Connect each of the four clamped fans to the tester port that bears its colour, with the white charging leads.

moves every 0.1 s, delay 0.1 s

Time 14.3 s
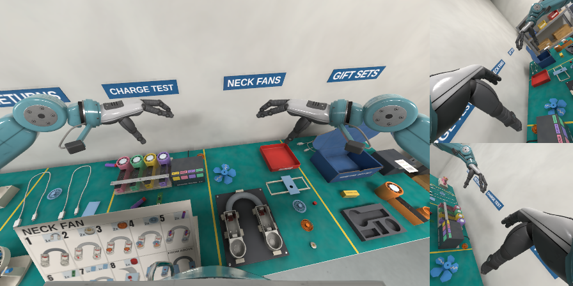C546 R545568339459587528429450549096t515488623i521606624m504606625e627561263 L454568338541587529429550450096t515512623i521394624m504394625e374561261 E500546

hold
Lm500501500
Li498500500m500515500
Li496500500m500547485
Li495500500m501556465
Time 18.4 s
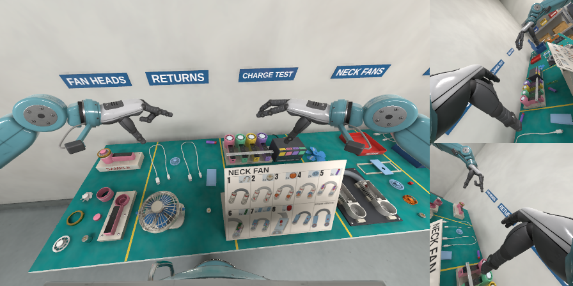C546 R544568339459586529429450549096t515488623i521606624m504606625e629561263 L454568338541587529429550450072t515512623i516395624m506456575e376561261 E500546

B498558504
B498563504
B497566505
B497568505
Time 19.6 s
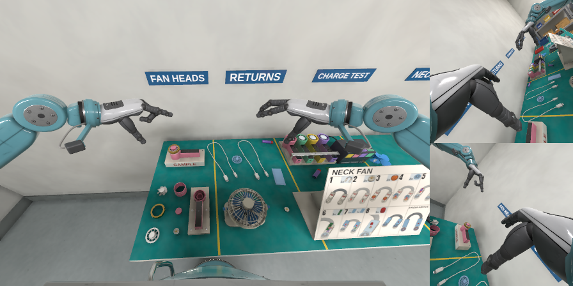C546 R545568339459586529429450549096t515488623i521606624m504606625e627561263 L454568338541587529430550450072t515512623i516395624m506456575e374561261 E500546

B499527502
B499518502
B500508501
hold
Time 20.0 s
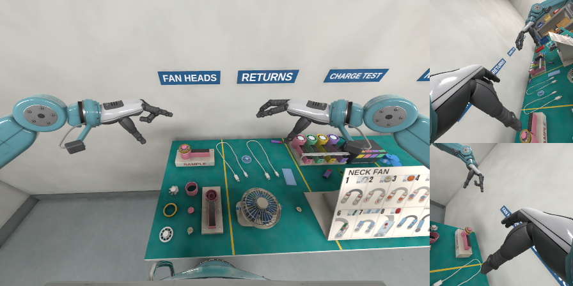C546 R545568339459587529429450549096t515488623i521606624m504606625e628561263 L454568338541586529430550450072t515512623i516395624m506456575e374561261 E500546

hold
hold
hold
hold
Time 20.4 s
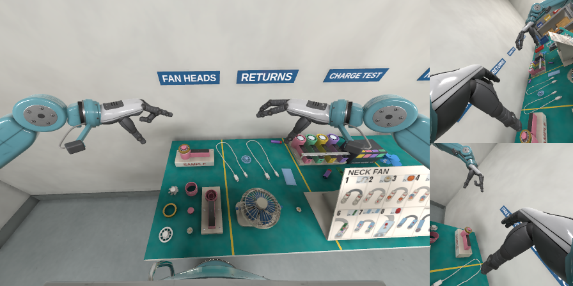C546 R545568339459586529429450549096t515488623i521606624m504606625e627561263 L454568338541587529430550450072t515512623i516395624m506456575e374561261 E500546

hold
R502504501499503500500t500501500i500499500m500499500
R502507501498507499500t500506501i500494501m500493500
R503512501498511499500t500511501i500488501m500488500
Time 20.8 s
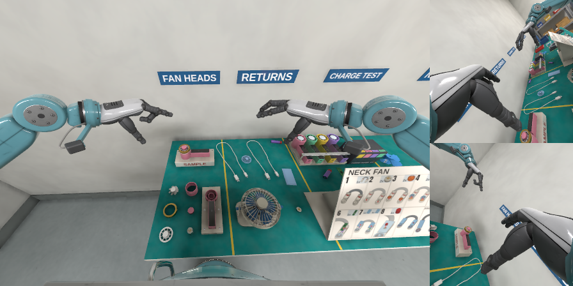C546 R545570339461587530432451554096t515491624i521602625m504603625e627560262 L454568338541587529430550450072t515512623i516395624m506456575e374561261 E500546

R505516501497515499500t500515501i500486501m500488500
R505519502496517498500t500513500i500488500m500488500
R505519502496518498500t500512500i500489500m500488500
R505520502496518498500t500512500i500489500m500488500
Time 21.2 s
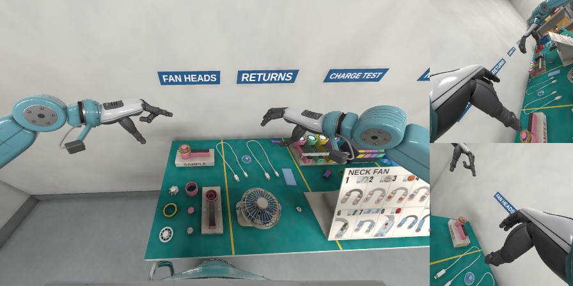C546 R548578340471590533446456572065t515507624i521586625m504587625e628562260 L454568338541587529430550450072t515512623i516395624m506456575e374561261 E500546

R506519503496518498500t500514500i500488500m500488500
R506519503496519499500t500512500i500488500m500488500
R506519503496519499500t500510500i500488500m500488500
R506519503496519498500t500508500i500494500m500493500
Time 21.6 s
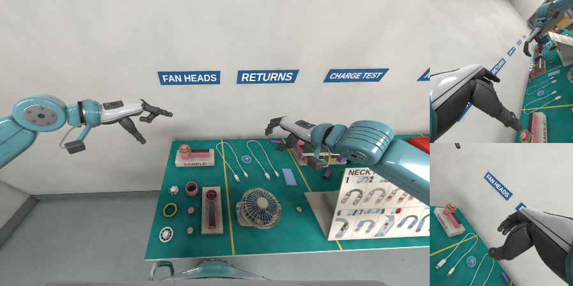C546 R551587341482592534468462587037t515521624i521571626m504573625e624569261 L454568338541587529430550450072t515512623i516395624m506456575e374561261 E500546

R506519503496519498500t500502500i500495500m500495500
R505520503496519499500t500503500m500496500
R505520503496518499500t500502499i500496499m500498499
R506520503496518499500t501512498i500491498m500496499
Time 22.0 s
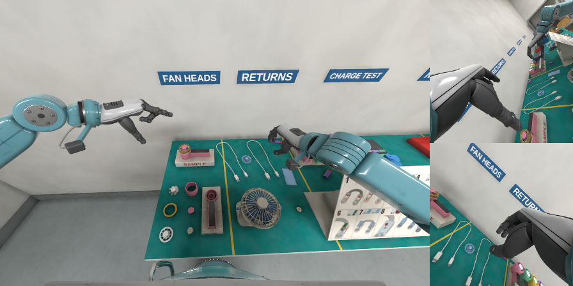C546 R554595343493594532492468594028t515525624i521567625m504568625e618578264 L454568338541587529430550450072t515512623i516395624m506456575e374561261 E500546

R506520504495519499500t500502500i500498500m500499500
R506520504495519500500t501508498i500495499m500497499
R506520504496518500500t499495501i500505501m500501501
R506520503496518500500
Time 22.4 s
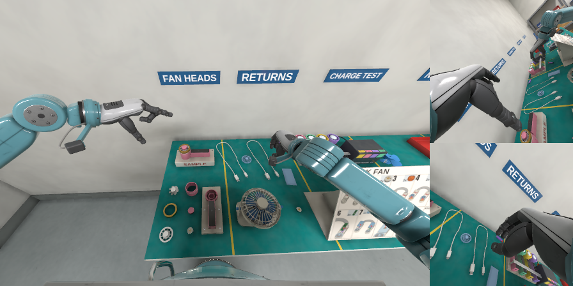C546 R556603344500596527515473595019t516531623i521563624m504566624e610586267 L454568338541587529430550450072t515512623i516395624m506456575e374561261 E500546

R506520503496518500500
R506520503496519501500
R506520503496519501500
R506520504496518502500e483508507
